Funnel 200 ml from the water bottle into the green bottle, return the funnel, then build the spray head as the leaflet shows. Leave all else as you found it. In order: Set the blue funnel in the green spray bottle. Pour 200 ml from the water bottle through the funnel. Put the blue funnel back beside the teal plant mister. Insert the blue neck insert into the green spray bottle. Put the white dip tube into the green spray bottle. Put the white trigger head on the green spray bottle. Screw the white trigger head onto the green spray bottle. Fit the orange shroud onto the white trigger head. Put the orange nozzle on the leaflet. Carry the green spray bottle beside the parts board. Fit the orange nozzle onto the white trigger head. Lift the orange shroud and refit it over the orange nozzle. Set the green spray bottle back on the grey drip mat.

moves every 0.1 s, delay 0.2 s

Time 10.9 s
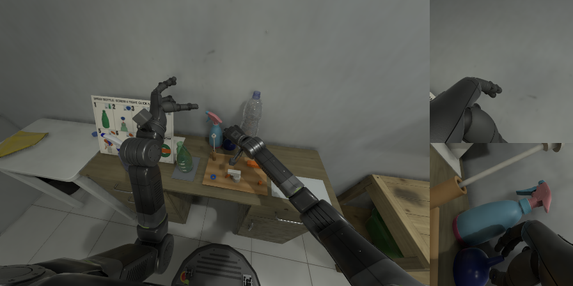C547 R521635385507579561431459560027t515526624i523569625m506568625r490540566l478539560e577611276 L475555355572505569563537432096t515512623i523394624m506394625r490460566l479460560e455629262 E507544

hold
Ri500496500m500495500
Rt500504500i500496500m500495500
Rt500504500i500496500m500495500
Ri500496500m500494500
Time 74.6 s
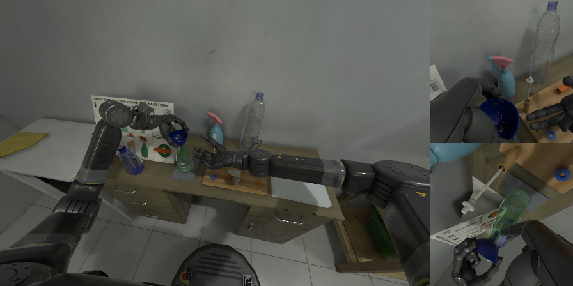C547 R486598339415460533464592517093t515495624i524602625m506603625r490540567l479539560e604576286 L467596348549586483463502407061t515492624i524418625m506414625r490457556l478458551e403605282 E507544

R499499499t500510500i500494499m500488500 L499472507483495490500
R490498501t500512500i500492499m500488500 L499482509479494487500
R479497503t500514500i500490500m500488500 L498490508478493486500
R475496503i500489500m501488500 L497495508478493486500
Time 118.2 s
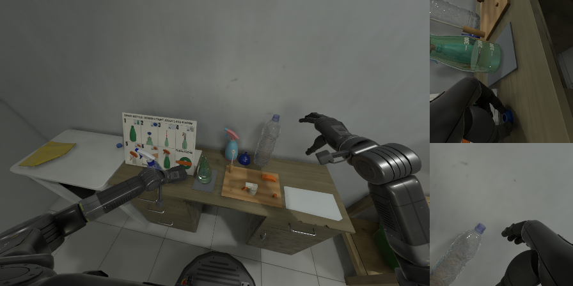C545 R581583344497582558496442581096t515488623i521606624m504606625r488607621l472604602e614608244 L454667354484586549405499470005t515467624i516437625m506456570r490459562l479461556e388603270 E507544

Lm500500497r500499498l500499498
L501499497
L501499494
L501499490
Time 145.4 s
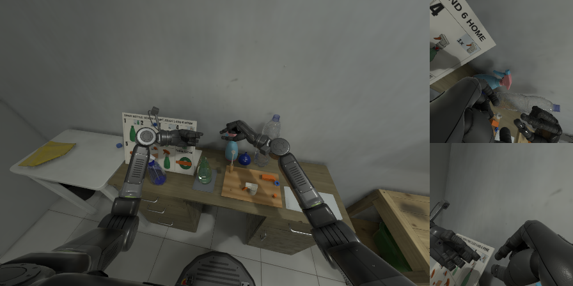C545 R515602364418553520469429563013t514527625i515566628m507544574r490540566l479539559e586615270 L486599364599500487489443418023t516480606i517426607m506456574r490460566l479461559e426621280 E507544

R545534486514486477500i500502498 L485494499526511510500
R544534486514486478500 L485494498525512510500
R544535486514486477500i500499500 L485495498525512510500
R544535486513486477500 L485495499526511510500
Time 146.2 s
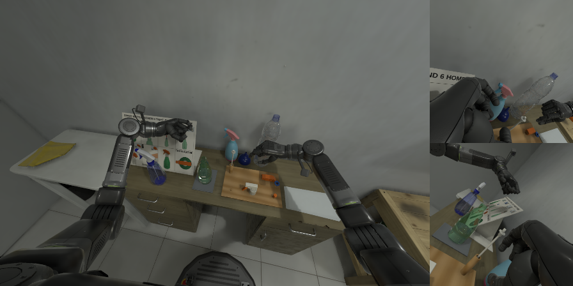C545 R552633353455587523414451515024t515520624i515574626m507544574r490540566l479539559e602608266 L473597363586544472468504405023t516480606i517426607m506456574r490460566l479461559e417614284 E507544

R542535485513486478500 L485495497526511510500
R539532486512488479500 L485495497525511510500
R535529488510490482500 L485495497525512510500
R528524490509491485500 L486495496525512510500
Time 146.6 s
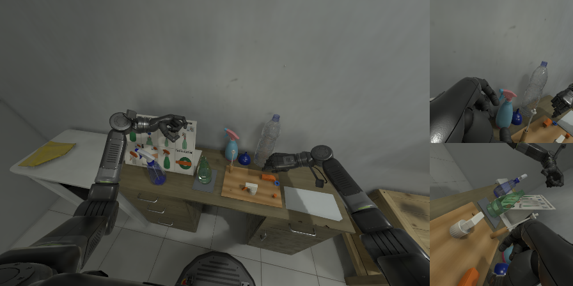C545 R570647348478592533403479492024t515520625i515574626m507544574r490540566l479539559e609605261 L466596363574564480451530418023t516480606i517426607m506456574r490460566l479461559e413611286 E507544

R522519492507492488500 L485496496526511510500
R516513493505495491500 L485496496525511510500
R509506496503497495500 L485496496525511510500
L486496496524511509500
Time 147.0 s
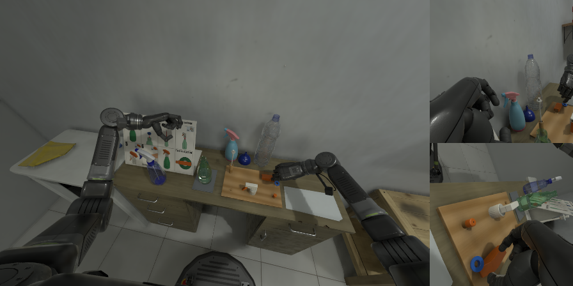C545 R581656345490591541402498480024t515520625i515574626m507544574r490540566l479539559e612604258 L460596362562579494434547442023t516480606i517426607m506456574r490460566l479461559e409609286 E507544

L488497496521510508500
L489497496518508507500
R500499499 L491498497514506506500
L493498497511505504500
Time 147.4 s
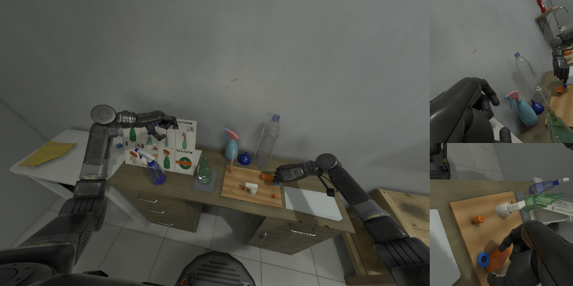C545 R581657345491591541402500479024t515520625i515574626m507544574r490540566l479539559e612604258 L455595362552584512422553467023t516480606i517426607m506456574r490460566l479461559e407607286 E507544

L497498498506503502500
hold
L500499499
hold
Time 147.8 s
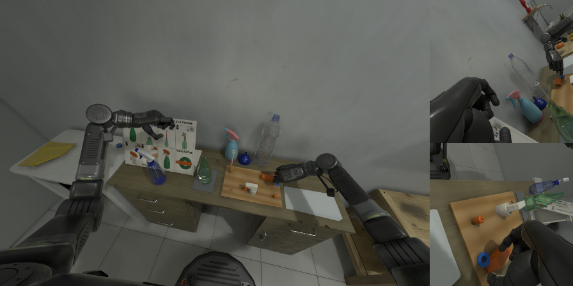C545 R581657345491591541402500479024t515520625i515574626m507544574r490540566l479539559e612604258 L453594361550585518419553476023t516480606i517426607m506456574r490460566l479461559e406607285 E507544

hold
R500501498502497501500t500502500i500498500
R501503497505494503500t500507499i500494499m500500498r500500498l500500499
R501504497506491504500t500502500i500499500m499500500r499500500l500500501
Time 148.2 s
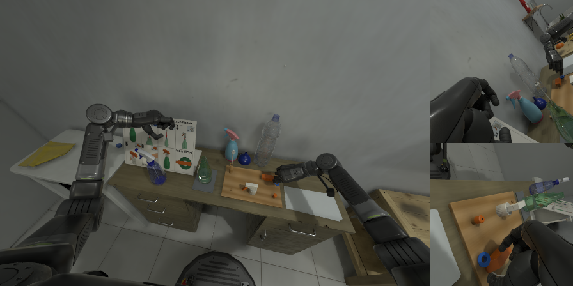C545 R582657345490590542403500478023t515520625i515573626m507544574r490540566l479539559e612604258 L453595361550585518419553476023t516480606i517426607m506456574r490460566l479461559e406607285 E507544

R501504497507490504500t500505499i500495499m500500499r500500499l500500499
R501505497507489504500t500499500i500501500m500500501r500500501l500500501
R502506496507489504500m500500501
R501506497507490504500
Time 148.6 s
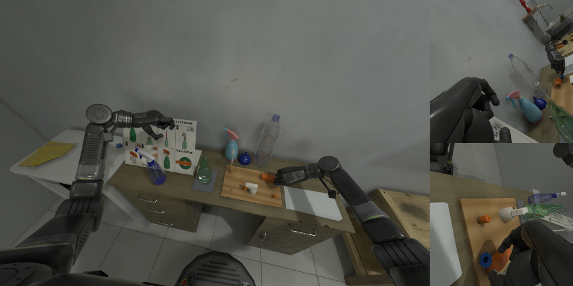C545 R582659344479585548407497464016t515525624i516569625m506544573r490540565l478539559e611606258 L453595361550585518419553476023t516480606i517426607m506456574r490460566l479461559e406607285 E507544

R501506498506491504500
R500508499504493503500t500499500
R499509500503496501500
R499508501
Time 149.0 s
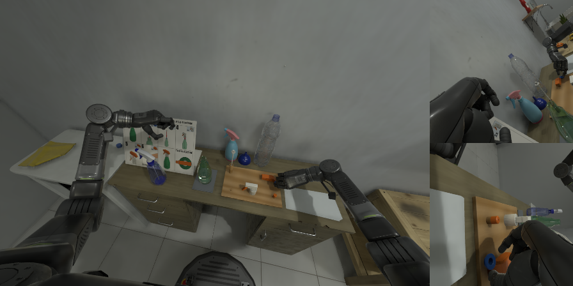C545 R582662343468580551412495453019t515523624i516571625m506544574r490540566l478539560e608607260 L453595361550585518419553476023t516480606i517426607m506456574r490460566l479461559e406607285 E507544

R499506501i499500500
R500502501500500500500
R500500500
hold
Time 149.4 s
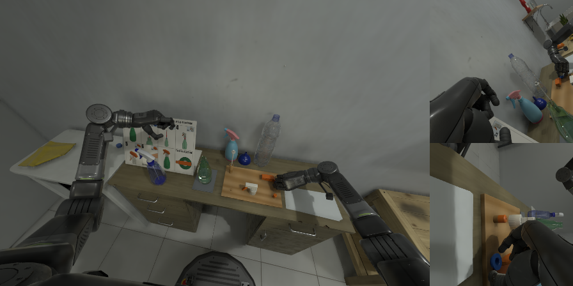C545 R581665344467579552413496451019t515523624i515571625m506544574r490540566l478539560e607607261 L453595361550585518419553476023t516480606i517426607m506456574r490460566l479461559e406607285 E507544

hold
R500499498500501497500
R499499498501501495500
R499499498502501495500
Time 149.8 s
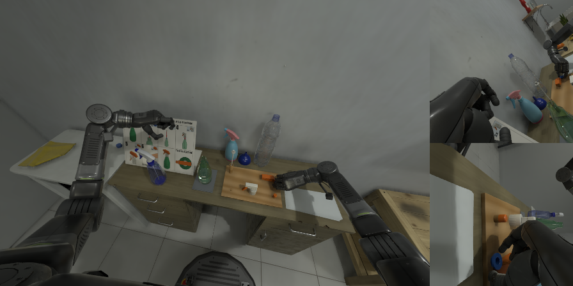C545 R581665344468579552412497452019t515523624i515571625m506544574r490540566l478539560e607607261 L453595361550585518419553476023t516480606i517426607m506456574r490460566l479461559e406607285 E507544

R499498499501501496500
hold
hold
hold
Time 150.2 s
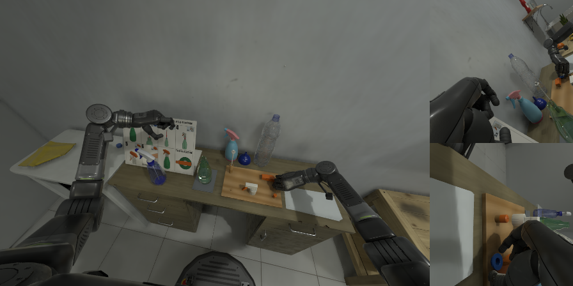C545 R581665344474580553412503453019t515523624i515571625m506544574r490540566l478539560e608607259 L453595361550585518419553476023t516480606i517426607m506456574r490460566l479461559e406607285 E507544

R499499499t500504500i500496500
hold
Rt500504500i500496500
R500499499t500504500i500496500
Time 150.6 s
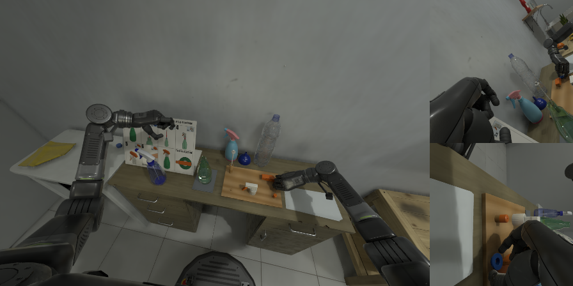C545 R581665344474580553412503453015t515526624i515569625m506543574r490540566l478539560e608607259 L453595361550585518419553476023t516480606i517426607m506456574r490460566l479461559e406607285 E507544

Ri500496500
Rt500499500i500500501
Rt500503499i501496499m500500499r500500499l501500499
Rm500500497r500500497l501500498
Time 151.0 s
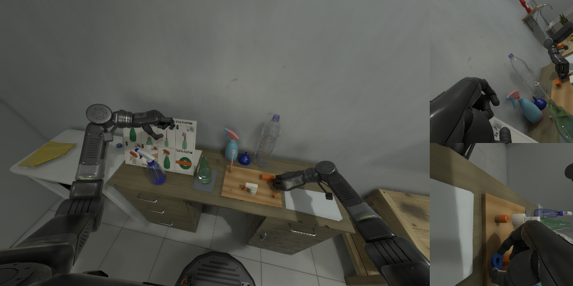C545 R581665344474580553412503453013t515527624i515567626m506543574r490540566l478539560e608607259 L453595361550585518419553476023t516480606i517426607m506456574r490460566l479461559e406607285 E507544

Rt500505499i500494498l500500497
Ri500496499m500500497r500500497
Rm500500497r500501498l500500498
Rr500501498
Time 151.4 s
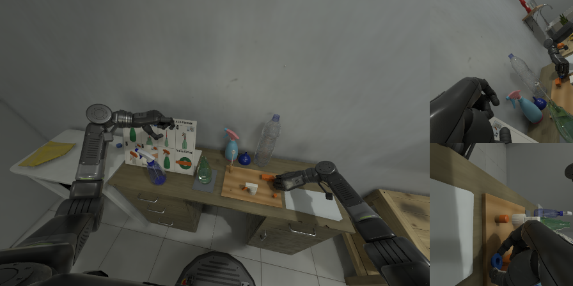C545 R581665344474580553412503453012t515528624i515565625m506544571r490540563l479540557e608607259 L453595361550585518419553476023t516480606i517426607m506456574r490460566l479461559e406607285 E507544

hold
hold
R500497499
R500496498
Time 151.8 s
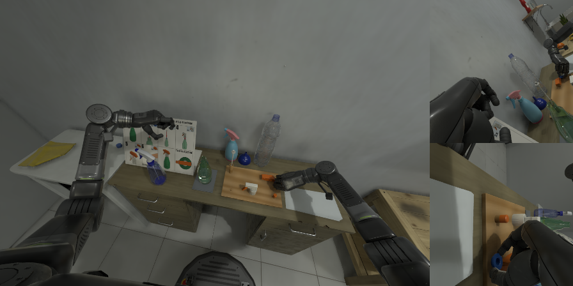C545 R581665344474580553412503453012t515528624i515565625m506544569r490541561l479540556e608607259 L453595361550585518419553476023t516480606i517426607m506456574r490460566l479461559e406607285 E507544

R500494498
R500494498
R500492498
R500492497
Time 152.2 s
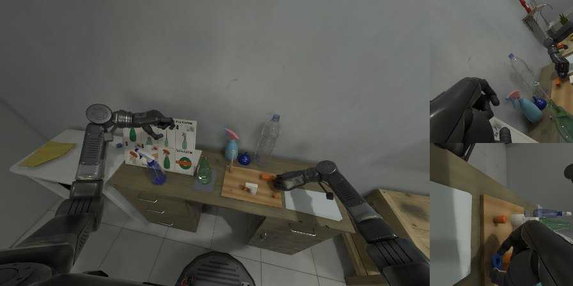C545 R581663344474580553412503453012t515528624i515565625m506544569r490541561l479540556e609607258 L453595361550585518419553476023t516480606i517426607m506456574r490460566l479461559e406607285 E507544

hold
hold
hold
hold
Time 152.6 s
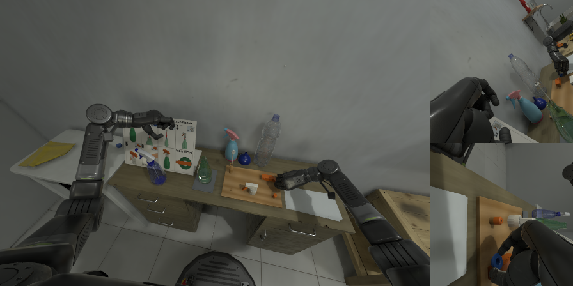C545 R581661343474580553412503453012t515528624i515565625m506544569r490541561l479540556e610607257 L453595361550585518419553476023t516480606i517426607m506456574r490460566l479461559e406607285 E507544

hold
hold
R499498500
hold
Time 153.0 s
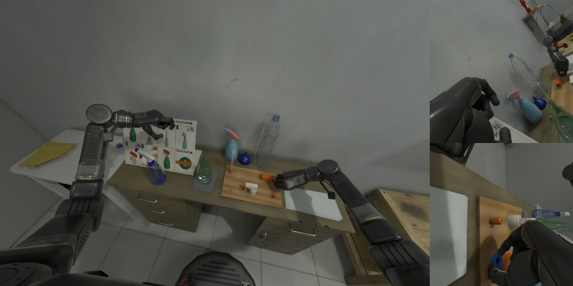C545 R581661343474580553412503453012t515528624i515565625m506544569r490541561l479540556e610607257 L453595361550585518419553476023t516480606i517426607m506456574r490460566l479461559e406607285 E507544

hold
hold
R499487498498504500500
R497475497496508500500e512492491
